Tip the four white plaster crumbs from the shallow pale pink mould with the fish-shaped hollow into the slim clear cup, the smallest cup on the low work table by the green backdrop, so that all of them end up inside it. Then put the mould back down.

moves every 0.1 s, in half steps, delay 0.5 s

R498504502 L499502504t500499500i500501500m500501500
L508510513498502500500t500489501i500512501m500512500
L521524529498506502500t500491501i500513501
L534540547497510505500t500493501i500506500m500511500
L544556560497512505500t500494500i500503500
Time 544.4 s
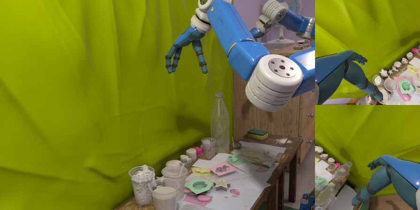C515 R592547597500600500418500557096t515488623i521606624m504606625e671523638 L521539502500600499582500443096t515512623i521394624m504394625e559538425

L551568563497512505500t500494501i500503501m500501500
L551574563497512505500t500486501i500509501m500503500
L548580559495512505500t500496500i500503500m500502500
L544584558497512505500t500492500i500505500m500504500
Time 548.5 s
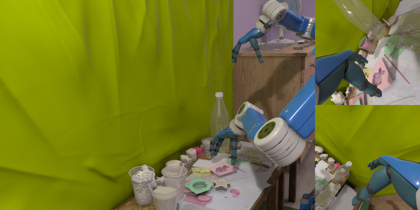C515 R592547597500600500418500557096t515488623i521606624m504606625e671523638 L555634544480597490552502415092t515506624i521400625m504400625e571582446

L498524500
L498518500
L500512502
L500508502
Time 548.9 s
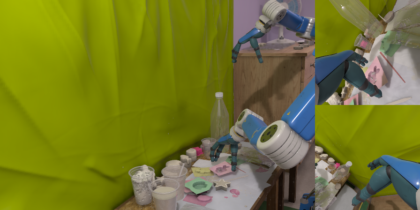C515 R592547597500600500418500557096t515488623i521606624m504606625e671523638 L555640544480597490552502414093t515507624i521399625m504400625e573584446

hold
L498504500
hold
hold
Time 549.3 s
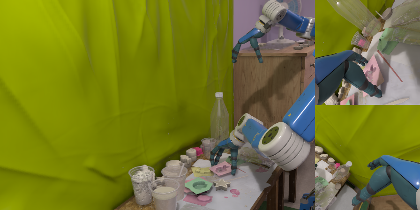C515 R592547597500600500418500557096t515488623i521606624m504606625e671523638 L555644543480597490552502414093t515507624i521399625m504400625e574585446

Lt500495500i500505500m500505500
hold
Lt500495500i500504500m500505500
Lt500496500i500504500m500505500
Lt500495500i500504500m500505500
Lt500498500i500501500m500505500
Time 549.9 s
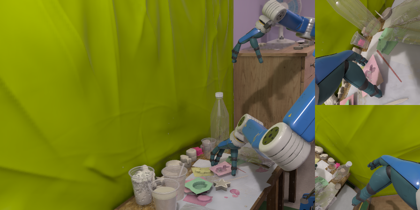C515 R592547597500600500418500557096t515488623i521606624m504606625e671523638 L555644544480597490552502414092t515507624i521400626m504400625e575585446

Lt500499500m499500500
Lt500495501i500502501m500501500
Li500503500
hold
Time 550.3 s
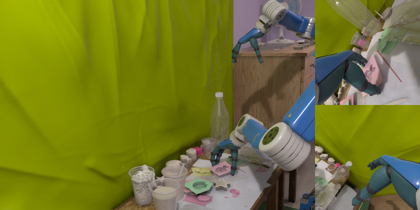C515 R592547597500600500418500557096t515488623i521606624m504606625e671523638 L555644543480597490552502414079t515501624i521406626m504407625e575585446

hold
L498484502
L497464505502496498500
L494448511507486493500
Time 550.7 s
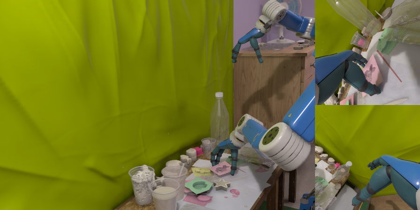C515 R592547597500600500418500557096t515488623i521606624m504606625e671523638 L555644543480597490552502414078t516500625i521406626m504408625e575585446

L491442518512478486500e490490500
L488440524517472481500
L484442529517470481500
L485450531517470481500
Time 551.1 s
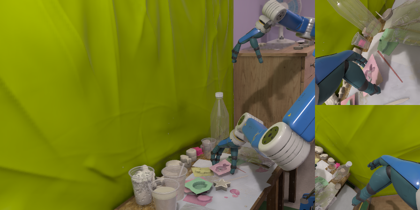C515 R592547597500600500418500557096t515488623i521606624m504606625e671523638 L555642544480597490552502415078t515500625i521407625m504408625e574585446

L483454535517470481500
L482460537515470481500
L480464540515470481500
L480470540517470481500
